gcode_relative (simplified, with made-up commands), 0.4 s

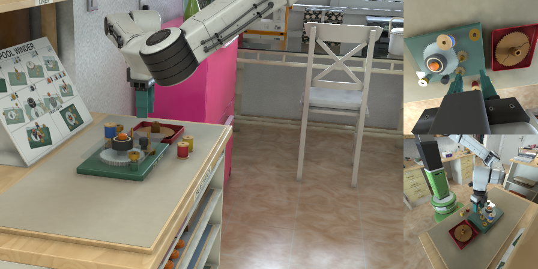R 719 -93 132, 0 0 -100, 0 -100 0, 41. Base. Camera 281 1294 554, 19 -93 -32, -98 -21 3

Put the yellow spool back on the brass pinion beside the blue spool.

G91 G1 X-78.2 Y-40.0 Z-21.4
